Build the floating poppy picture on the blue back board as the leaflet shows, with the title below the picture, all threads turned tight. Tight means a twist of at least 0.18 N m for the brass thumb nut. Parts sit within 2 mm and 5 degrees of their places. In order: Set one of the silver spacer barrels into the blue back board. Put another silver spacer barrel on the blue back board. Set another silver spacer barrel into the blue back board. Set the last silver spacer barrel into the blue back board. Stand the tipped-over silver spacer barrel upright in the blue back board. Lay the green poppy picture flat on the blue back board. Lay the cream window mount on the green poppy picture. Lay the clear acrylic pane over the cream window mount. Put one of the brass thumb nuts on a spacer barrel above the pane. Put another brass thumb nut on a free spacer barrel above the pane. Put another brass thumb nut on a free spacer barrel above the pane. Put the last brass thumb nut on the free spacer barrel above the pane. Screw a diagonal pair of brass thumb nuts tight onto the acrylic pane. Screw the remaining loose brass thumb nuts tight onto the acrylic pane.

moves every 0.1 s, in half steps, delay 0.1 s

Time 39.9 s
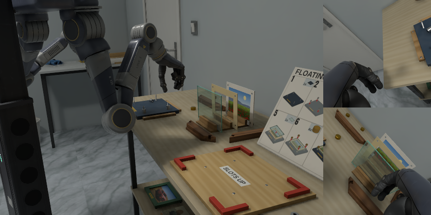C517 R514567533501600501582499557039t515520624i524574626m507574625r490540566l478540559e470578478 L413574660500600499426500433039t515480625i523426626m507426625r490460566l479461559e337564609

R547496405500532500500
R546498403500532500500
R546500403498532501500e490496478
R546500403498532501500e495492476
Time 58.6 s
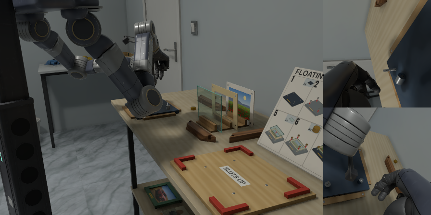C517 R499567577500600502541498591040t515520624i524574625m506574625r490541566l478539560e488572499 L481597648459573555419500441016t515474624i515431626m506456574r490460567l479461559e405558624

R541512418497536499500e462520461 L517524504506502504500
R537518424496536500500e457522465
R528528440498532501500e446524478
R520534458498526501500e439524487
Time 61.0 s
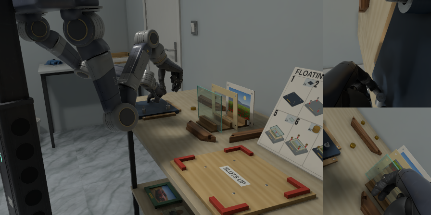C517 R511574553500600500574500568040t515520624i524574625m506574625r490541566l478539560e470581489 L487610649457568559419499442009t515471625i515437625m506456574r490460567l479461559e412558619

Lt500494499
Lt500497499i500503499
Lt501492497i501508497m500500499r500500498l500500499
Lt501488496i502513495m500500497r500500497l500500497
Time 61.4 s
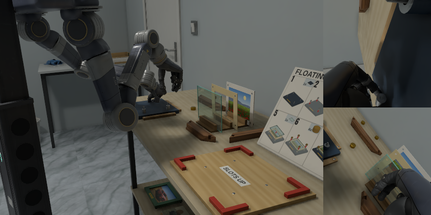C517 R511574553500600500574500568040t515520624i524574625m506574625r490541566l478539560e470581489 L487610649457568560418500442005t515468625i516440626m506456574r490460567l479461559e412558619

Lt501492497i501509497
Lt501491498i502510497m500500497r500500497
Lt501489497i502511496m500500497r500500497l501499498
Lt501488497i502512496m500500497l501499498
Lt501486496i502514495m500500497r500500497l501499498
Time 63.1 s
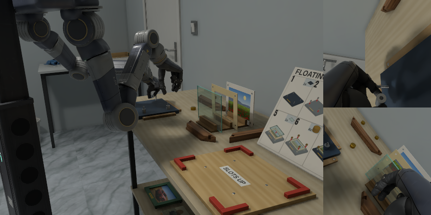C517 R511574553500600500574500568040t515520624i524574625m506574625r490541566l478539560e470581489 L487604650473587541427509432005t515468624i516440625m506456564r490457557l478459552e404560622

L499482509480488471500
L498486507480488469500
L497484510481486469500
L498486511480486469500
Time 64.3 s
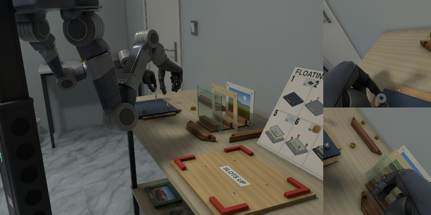C517 R511574553500600500574500568040t515520624i524574625m506574625r490541566l478539560e469581489 L490596655534594497460512409005t515468624i516440625m506456564r490457558l478459552e387569618

L499494509481488469500
L499498509480488471500
L498504505480488471500
L496510501483488472500
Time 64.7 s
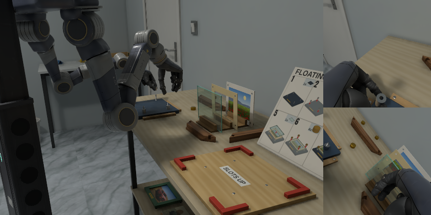C517 R511574553500600500574500568040t515520624i524574625m506574625r490541566l478539560e469581489 L491595657555583488471505404005t515468624i516440625m506456564r490457558l478459552e383573613

L496512501487490477500
L497510499492494486500
L497506499
hold
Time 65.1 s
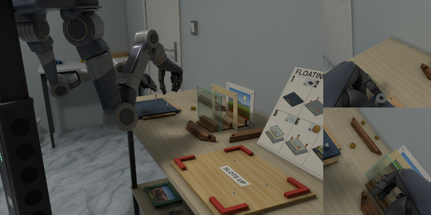C517 R511574553500600500574500568040t515520624i524574625m506574625r490541566l478539560e470581489 L491597657567573485478500403005t515468624i516440625m506456564r490457558l478459552e381577607

hold
hold
L497506499
L498514501
L498514501
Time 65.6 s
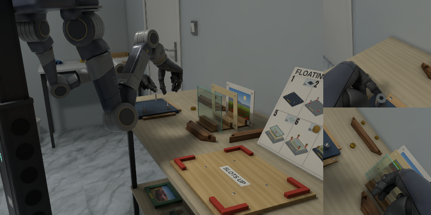C517 R511574553500600500574500568040t515520624i524574625m506574625r490541566l478539560e470581489 L491598657567573485478500403005t515468624i516440625m506456564r490457558l478459552e380577607

L498510501e498498507
L497510499
L497510499
L499512498
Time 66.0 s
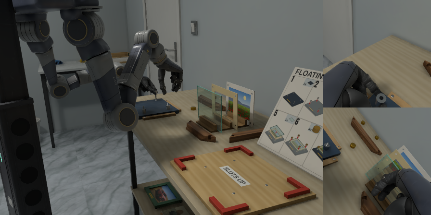C517 R511574553500600500574500568040t515520624i524574625m506574625r490541566l478539560e470581489 L491601657567573485478500403005t515468624i516440625m506456564r490457558l478459552e380577607

L499510498
L499506498
hold
hold
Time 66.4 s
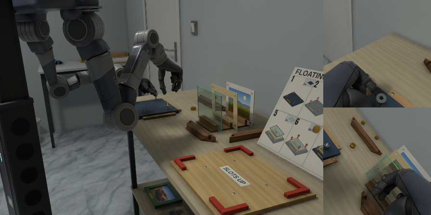C517 R511574553500600500574500568040t515520624i524574625m506574625r490541566l478539560e470581489 L491603657567573485478500403005t515468624i516440625m506456564r490457558l478459552e380577606

hold
L497510499
L497522499
L497528499
L499524498
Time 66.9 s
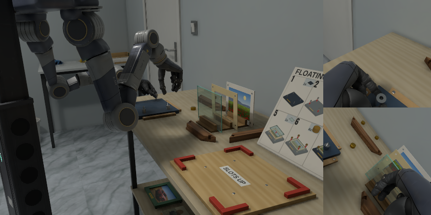C517 R511574553500600500574500568040t515520624i524574625m506574625r490541566l478539560e470581489 L491606657567573485478500403005t515468624i516440625m506456564r490457558l478459552e380578606

L499514498
hold
hold
L497496499t500495499i501506498m500500501
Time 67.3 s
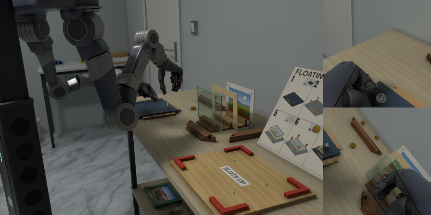C517 R511574553500600500574500568040t515520624i524574625m506574625r490541566l478539560e470581489 L491609657567573485478501403005t515468624i516440625m506456564r490457558l478459552e380578605

L497492499t500498500i500502500m500500501
L497482499t500501500i500499500m500500499
L498470501501500502500t500502500i499498500m500500499
L495454504500500506500t500503500i499497500
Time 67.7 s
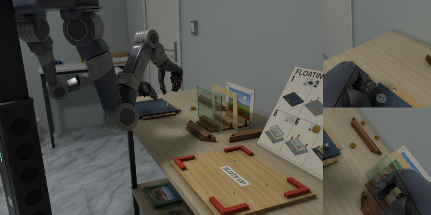C517 R511574553500600500574500568040t515520624i524574625m506574625r490541566l478539560e470581489 L491607657567573485478501403006t515469625i515439626m506456564r490457558l478459552e380578605

L488444513502500512500t500504500i499496500
L466452541505500519500t501511500i500487500m500500502r500502503l500501502e498476544
L444470566505500524500t500509500m500501507r500502504l501502505
L433482577504500526500r500501502
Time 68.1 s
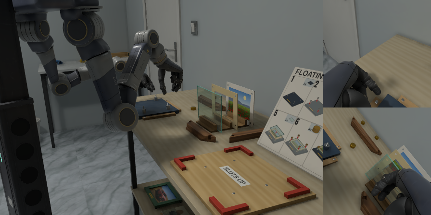C517 R511574553500600500574500568040t515520624i524574625m506574625r490541566l478539560e470581489 L486597664558581487478501402017t515476625i515431626m506456565r490458559l478459553e380575611

L432486580506500526500m500500506r500500502l500500503
L432486580506500526500t500501500m500500504r500500502l500500502e488466547
L432486580506500528500m500500503l500500502e489462549
L432486580506500528500m500500502r500500502e492460546
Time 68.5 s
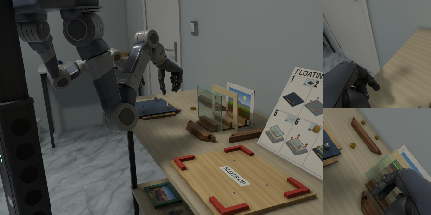C517 R511574553500600500574500568040t515520624i524574625m506574625r490541566l478539560e470581489 L471594682541591491478500402024t515480625i515426626m506457573r490459563l478460558e378569620

L434486579506500526500r500500502
L432486580506500526500
L434486579506500528500r500500502
L434486579508500527500l500501501
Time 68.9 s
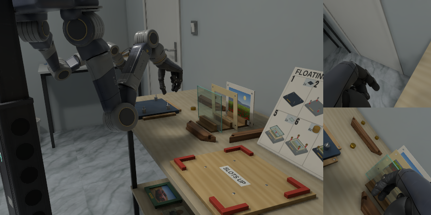C517 R511574553500600500574500568040t515520624i524574625m506574625r490541566l478539560e470581489 L455592700522597495478499403024t515481625i515425626m506457574r490459565l479460559e376560630

L435486576507500525500r500501501e501452536
L439488570505500524500
L448490559505500519500
L472492532504500511500
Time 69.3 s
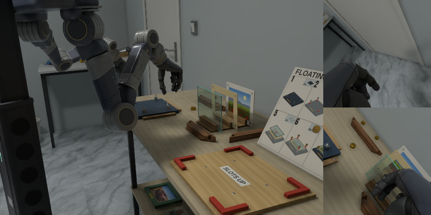C517 R511574553500600500574500568040t515520624i524574625m506574625r490541566l478539560e469581489 L441590717503600499477499403024t515481625i515425626m506457574r490460566l478461560e377550637

hold
L499498498
hold
B500499501
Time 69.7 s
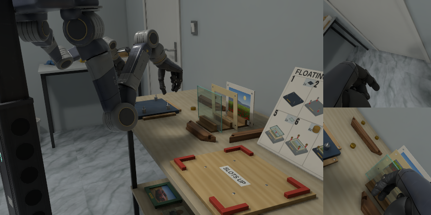C517 R511574553500600500574500568040t515520624i524574625m506574625r490541566l478539560e469581489 L439589720500600500477500403025t515481625i515425626m506457574r490460566l478461560e377547639

B502498509
L500498496 B507496523
B512494539
B515492552
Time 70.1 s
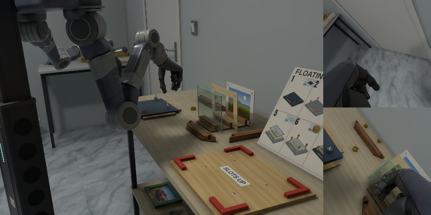C517 R511574559500600500570500571040t515520624i524574625m506574625r490541566l478539560e472581491 L431589722500600500482500402025t515481625i515425626m506457574r490460566l478461560e375548638

B518490561
B520489567
B520490568
B519491564
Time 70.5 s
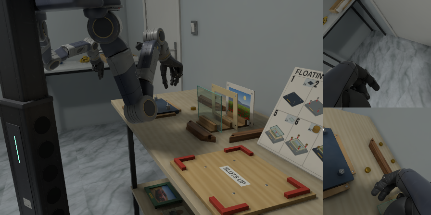C517 R511574583500600500555500583040t515520624i524574625m506574625r490541566l478539560e485580508 L402590728500600500501500400025t515481625i515425626m506457574r490460566l478461560e363547635

B517491556
B513493544
B508495530
B503498514
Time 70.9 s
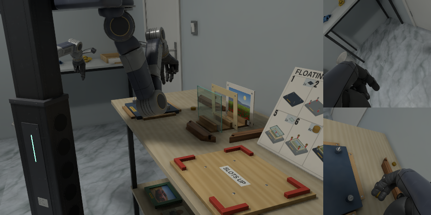C517 R507574603500600500542500591040t515520624i524574625m506574625r490541566l478539560e494581526 L376590729500600500517500401025t515481625i515425626m506457574r490460566l478461560e352548630

hold
hold
hold
hold
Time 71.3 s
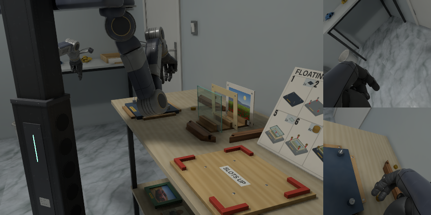C517 R506574604500600500541500591040t515520624i524574625m506574625r490541566l478539560e494581528 L374589728500600500518500402025t515481625i515425626m506457574r490460566l478461560e350548629

hold
hold
hold
hold
